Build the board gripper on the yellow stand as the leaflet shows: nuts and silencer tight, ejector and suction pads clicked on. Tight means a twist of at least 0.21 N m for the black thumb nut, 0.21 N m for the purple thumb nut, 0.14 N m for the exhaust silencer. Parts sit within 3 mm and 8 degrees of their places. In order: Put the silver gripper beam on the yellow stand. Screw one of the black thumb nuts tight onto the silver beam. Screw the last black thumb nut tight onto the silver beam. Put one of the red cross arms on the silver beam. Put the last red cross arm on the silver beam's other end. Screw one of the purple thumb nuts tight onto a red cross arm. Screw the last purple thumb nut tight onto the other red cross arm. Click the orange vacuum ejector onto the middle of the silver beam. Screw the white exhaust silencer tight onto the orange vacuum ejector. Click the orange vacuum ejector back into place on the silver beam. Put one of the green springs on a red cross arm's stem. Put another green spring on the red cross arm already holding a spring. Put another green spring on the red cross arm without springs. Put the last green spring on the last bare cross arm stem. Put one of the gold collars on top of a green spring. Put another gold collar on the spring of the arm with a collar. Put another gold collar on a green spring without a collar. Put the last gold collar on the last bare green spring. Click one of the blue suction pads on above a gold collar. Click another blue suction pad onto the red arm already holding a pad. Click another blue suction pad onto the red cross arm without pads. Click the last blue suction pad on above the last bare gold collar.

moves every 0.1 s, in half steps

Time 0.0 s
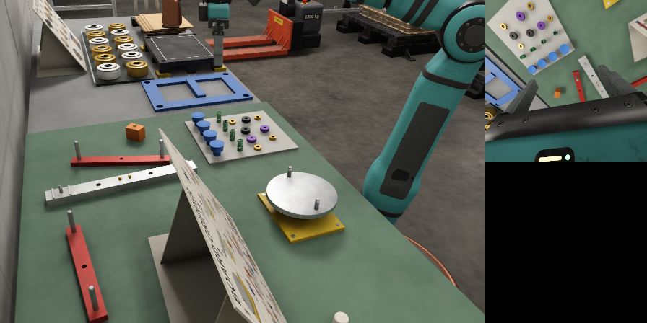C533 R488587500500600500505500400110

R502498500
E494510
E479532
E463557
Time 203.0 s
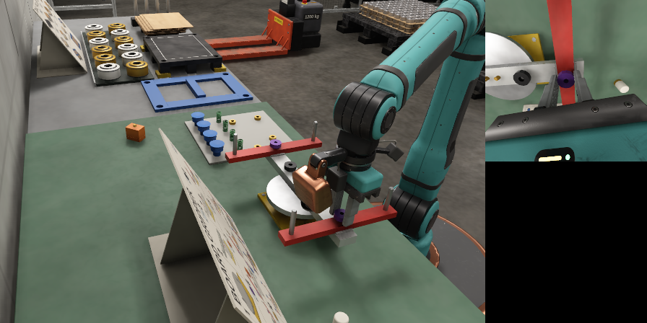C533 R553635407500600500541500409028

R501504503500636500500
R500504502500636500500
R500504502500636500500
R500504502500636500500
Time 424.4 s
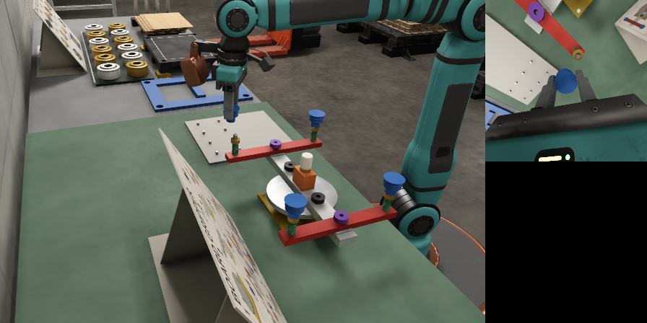C533 R498614474499600500477500403035

R527500434500498498500
R516516463
R507518486
hold
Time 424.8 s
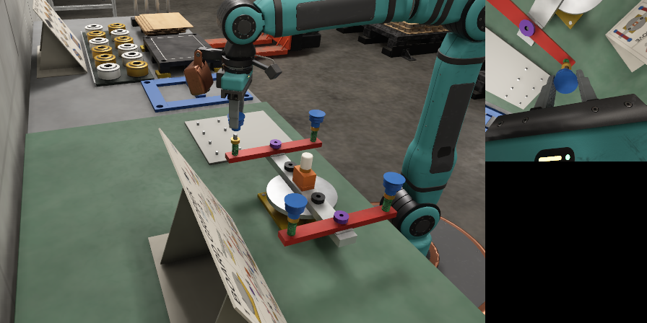C533 R501616467501600500477500403037

R502504500498500500504
hold
hold
R502498500500500502500
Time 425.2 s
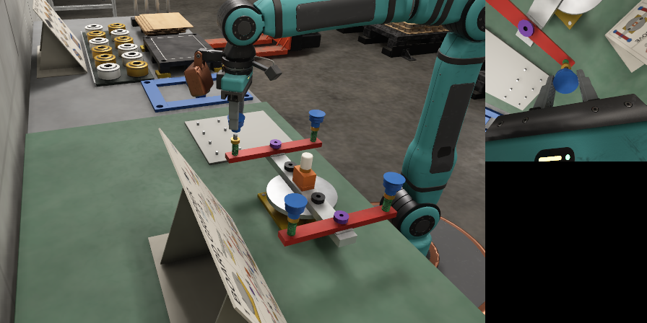C533 R501616467500600500477500403039

hold
R502498500500500500490
R502498500500500500500
hold
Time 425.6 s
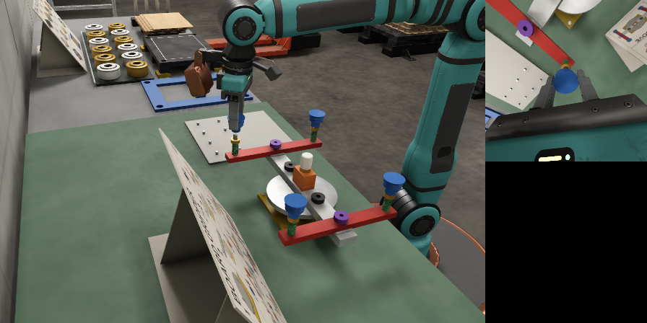C533 R501616467500600500477500403039

hold
R502502501
R502506500
R502514500
R502518500
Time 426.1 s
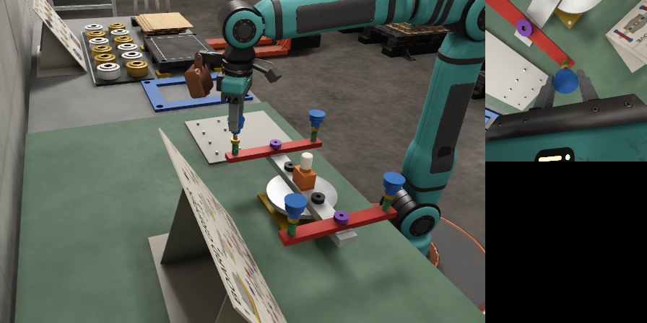C533 R501618467500600500477500403039

R502518500
R500514500
R500514500
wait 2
R500508500
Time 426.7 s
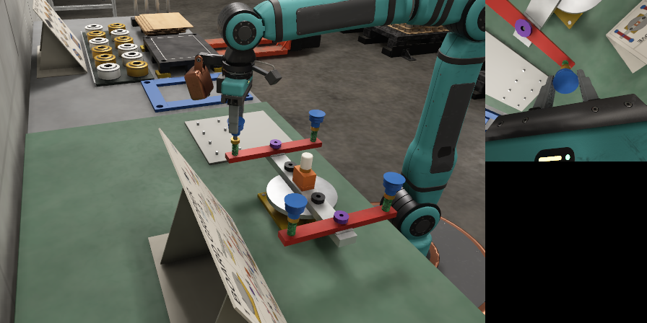C533 R501619467500600500477500403039

R500500500
R502494500
R502488500
hold
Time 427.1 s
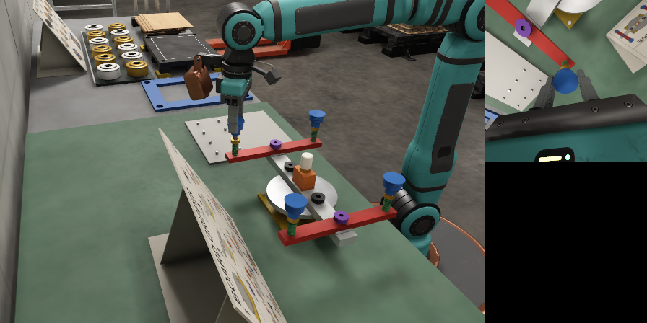C533 R500618467500600500477500403039

R502488501
hold
hold
hold
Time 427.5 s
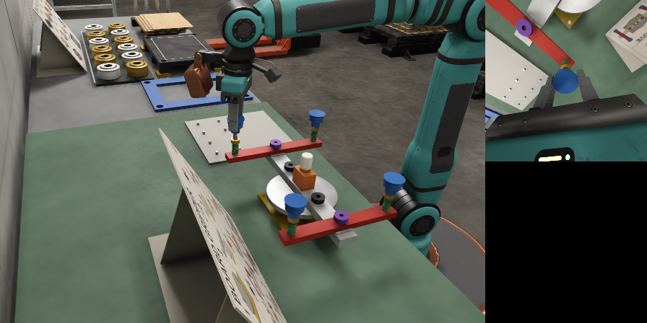C533 R500617467500600500477500403039

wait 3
R502498502
hold
hold
R502504500
R502512500
R502518500
R502518500
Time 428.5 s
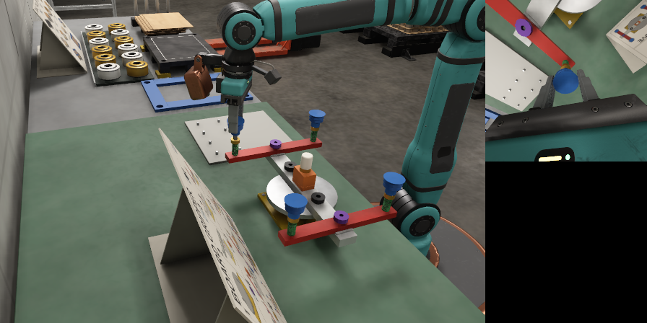C533 R500618467500600500477500403039

hold
R502516500
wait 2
R502508500
R502502500
R502494500
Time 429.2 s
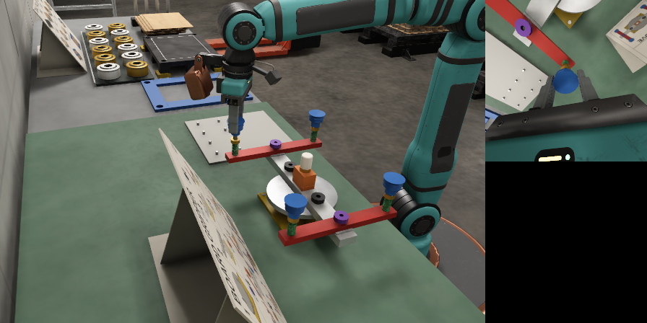C533 R500619467500600500477500403039

R502488501
hold
R502488502
hold
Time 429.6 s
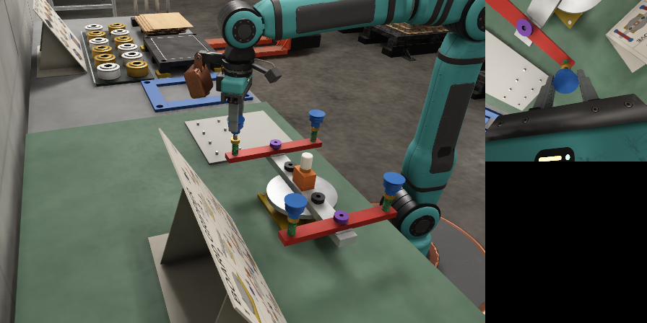C533 R500617467500600500477500403039

R502496500
hold
hold
R502504500
R502512500
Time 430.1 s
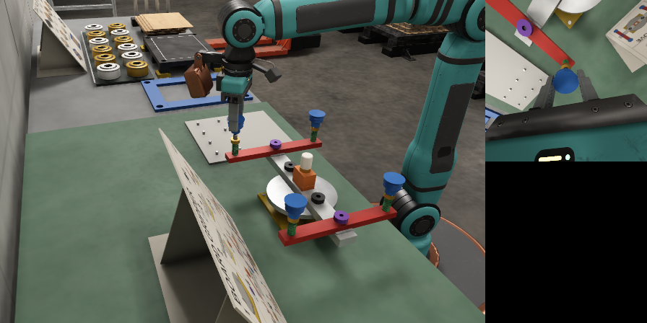C533 R500618467500600500477500403039

R502518500
R502518500
R502516500
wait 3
R500508500
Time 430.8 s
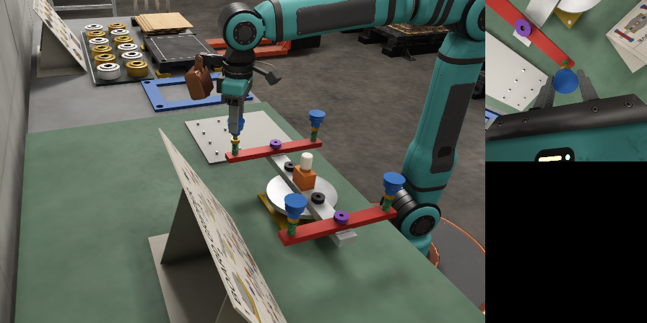C533 R500619467499600500477500403039

R500502500
R500494500
R500488500
hold
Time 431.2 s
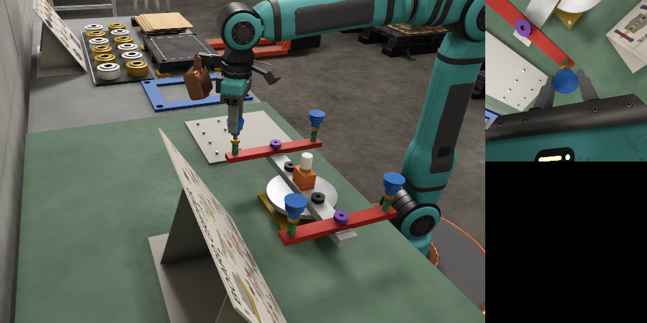C533 R500618467500600500477500403039

hold
R504494501
hold
hold
R502504502
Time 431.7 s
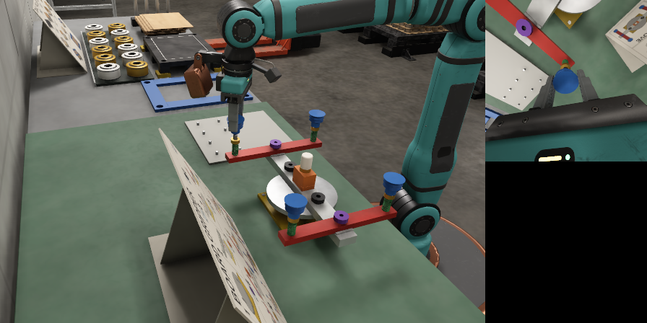C533 R500617467500600500477500403039

R502510502
R502516502
R502516502
R502514502
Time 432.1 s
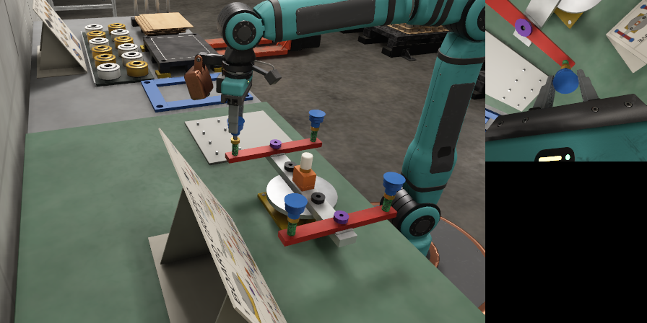C533 R500619467500600500477500403039

hold
hold
R502508500
R502500500
R502494500
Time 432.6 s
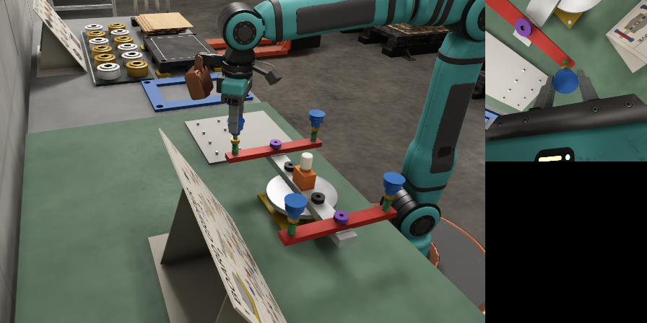C533 R500618467500600500477500403039

R502488500
hold
hold
hold
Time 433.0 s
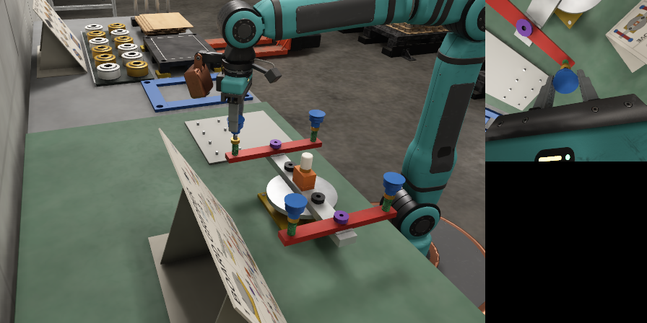C533 R500617467500600500477500403039

R502496500
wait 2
R502504500
R502510500
R502516500
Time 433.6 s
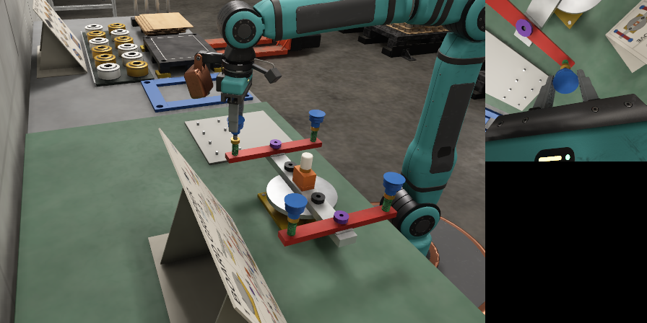C533 R500618467500600500477500403039

R502518500
hold
hold
R500514500
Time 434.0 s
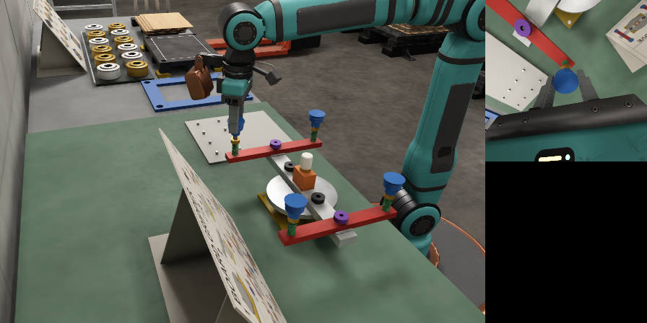C533 R500619467499600500477500403039

hold
hold
R502508500
R502500502
R502494502
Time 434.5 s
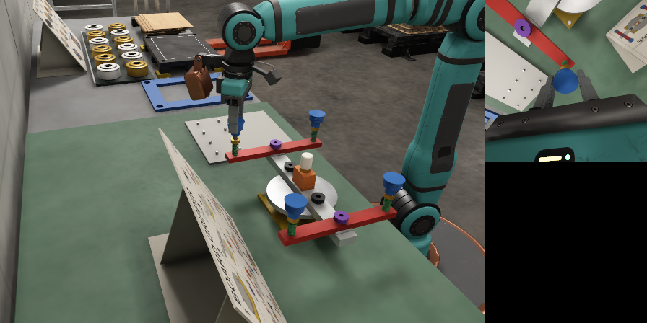C533 R500619467500600500477500403039

R502488501
R502486502
hold
hold
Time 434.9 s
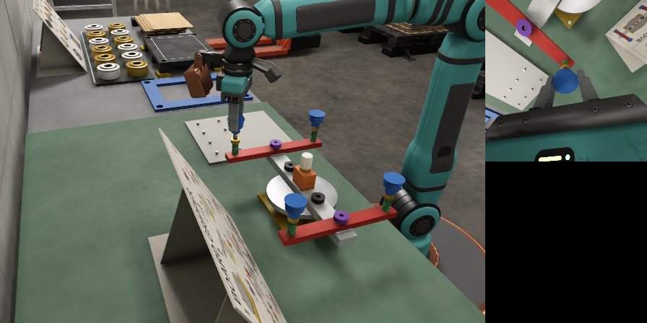C533 R500617467500600500477500403039

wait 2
R502504500
R504512499
R504518499
R502518501
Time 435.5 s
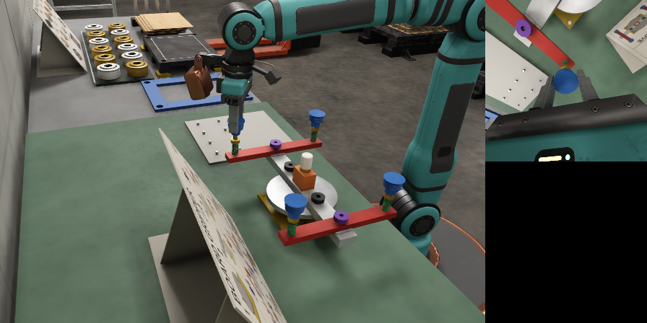C533 R501618467500600500477500403039

R502514501
hold
hold
R502506500
R500500500
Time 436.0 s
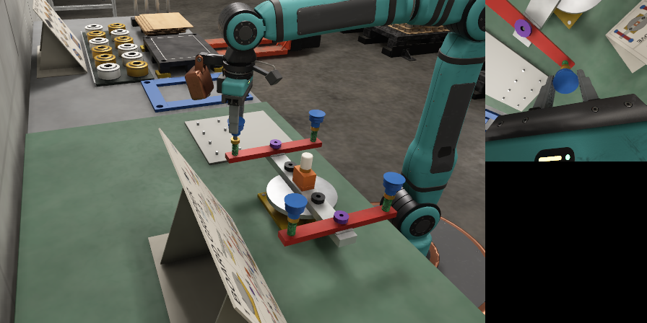C533 R501619467499600499477499403039

R500494502
R500488502
R502486502
hold
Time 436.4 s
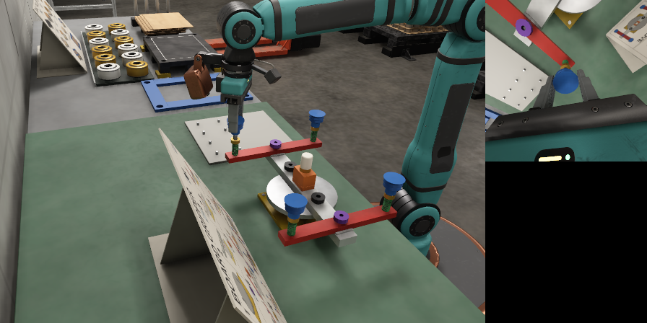C533 R500618467500600500477500403039

hold
hold
hold
R502498500496500501500
R502498500492500502500
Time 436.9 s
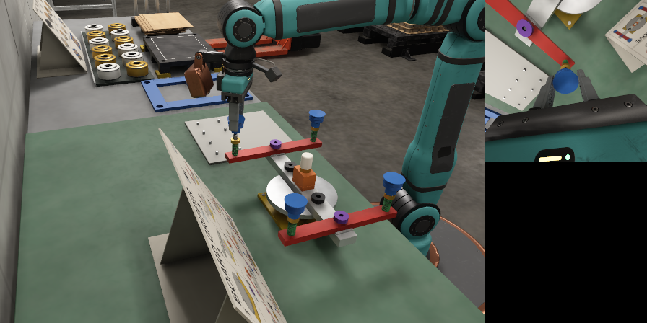C533 R501617467500600499477499403039

R502498500488500501500
R502498500484500502500
R502498500484500502500
R502498500486500503500
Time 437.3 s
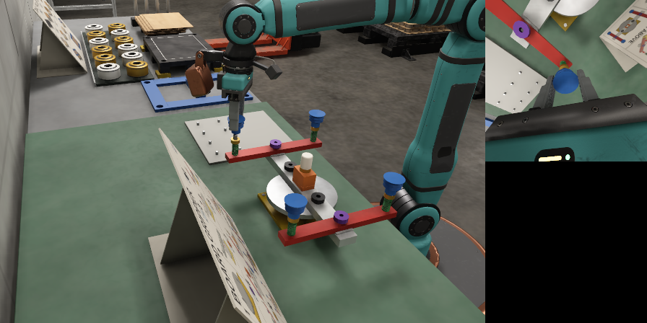C533 R501617467499600491478491403039

hold
hold
R502498501498500500500
hold
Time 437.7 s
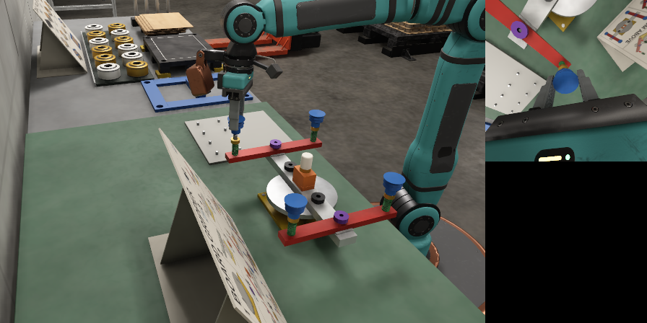C533 R501617467498599488477488403039

hold
hold
R502504500
R502510500
R502514500
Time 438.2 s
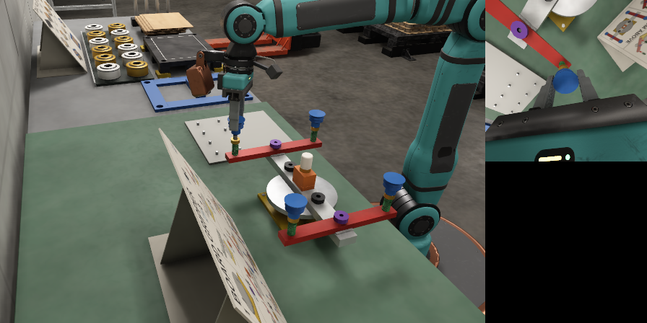C533 R501618467498599488477488403039

R502516500
hold
hold
hold
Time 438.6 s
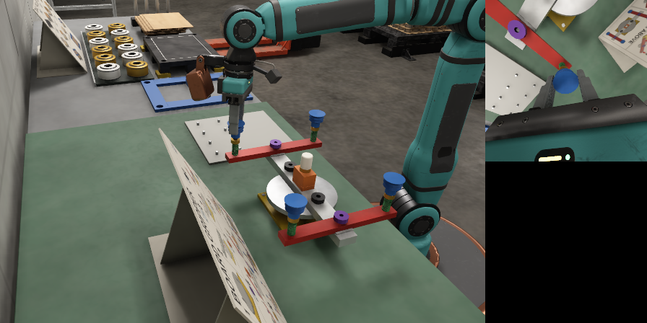C533 R501620467498599488477488403039

hold
R502504500
R502512500
R502516500
R502518500
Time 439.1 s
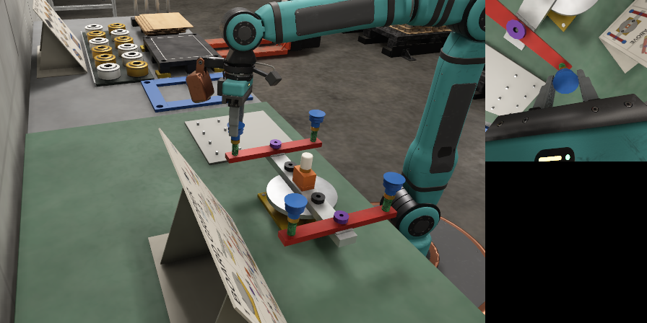C533 R501621467498599488478488403039

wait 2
R502508502
R502500502
R502496502
R504492501
R504490501
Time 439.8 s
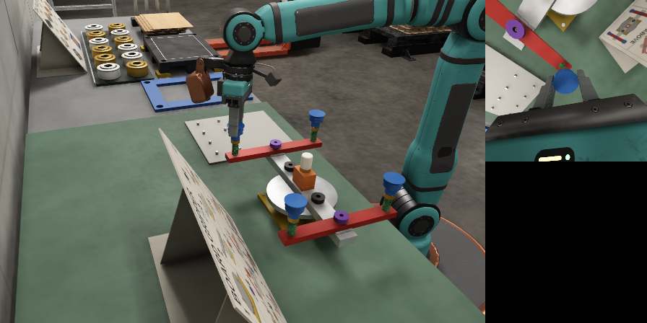C533 R500622467498599488477488403039

hold
hold
R504490501500500500516
hold
hold
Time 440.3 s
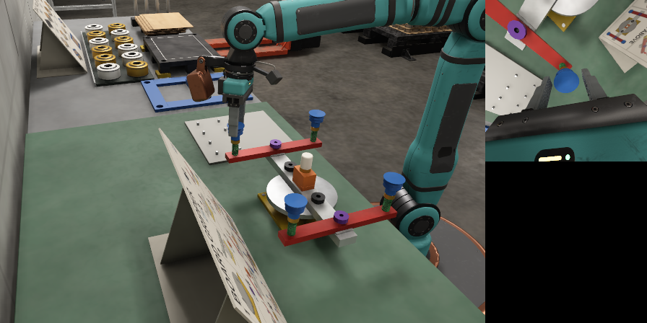C533 R501621467498599488477488403055

hold
R500496500
R500486500
R502472500
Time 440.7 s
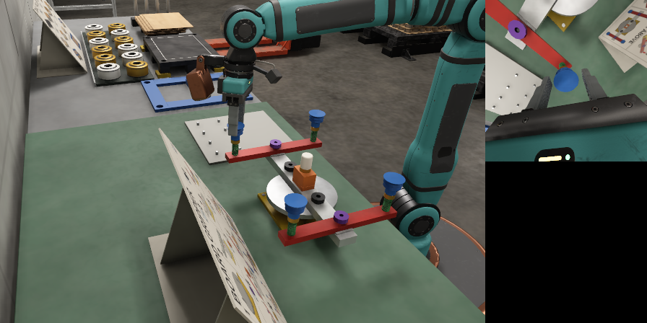C533 R501620467498599488477488403055

R502446500502500500500
R502418501506500499500
R506394501512500497500
R514380497516500498500
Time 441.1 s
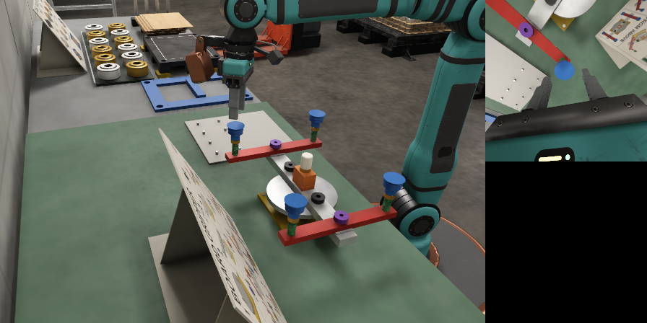C533 R501607467499600492477492403055

R535382484518500498500
R559392470516500498500
R584418456
R602444444
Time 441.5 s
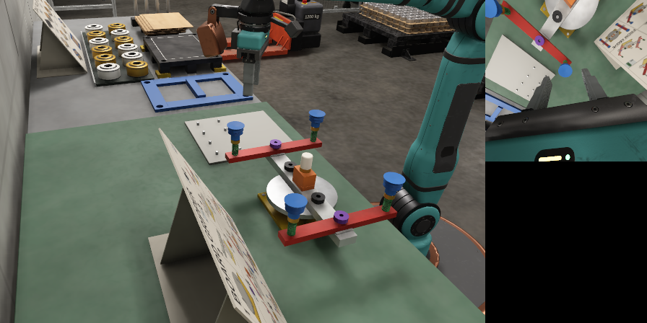C533 R508592463500600499477499403055

R611464437
R616476432
R618480432
R618482432
